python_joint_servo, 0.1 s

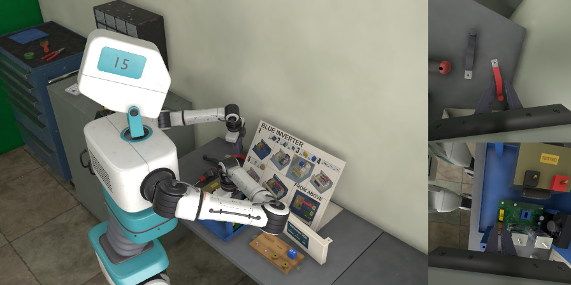R joints 71 34 -91 118 -110 87 -15, 350 -104 54, 1 0 -100, 99 17 0, 8. L joints 61 23 -58 67 -139 90 159, 632 234 64, 25 18 -95, 78 54 31, 29. Torso joints 378. Base. Camera -340 -1123 1285, 43 69 -58, 84 -55 -4
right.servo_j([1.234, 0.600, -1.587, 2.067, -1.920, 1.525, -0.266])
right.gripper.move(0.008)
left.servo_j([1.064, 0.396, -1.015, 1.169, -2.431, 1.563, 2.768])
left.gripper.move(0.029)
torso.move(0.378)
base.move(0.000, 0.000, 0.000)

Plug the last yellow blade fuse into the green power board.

right.servo_j([1.234, 0.603, -1.582, 2.062, -1.909, 1.523, -0.275])
right.gripper.move(0.023)
left.servo_j([1.063, 0.395, -1.015, 1.167, -2.432, 1.562, 2.767])
